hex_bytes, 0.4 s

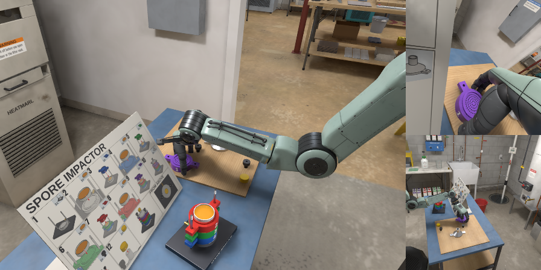R -58 689 832, 0 100 0, -20 0 98, 91, tips 19 1 149, 31 111 150, 8 111 150, -14 49 80. Base. Camera 1520, 2 57 82, 100 -3 0

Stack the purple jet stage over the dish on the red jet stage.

8008008008008008007BC8018A6800800762801800777800800800800800800800
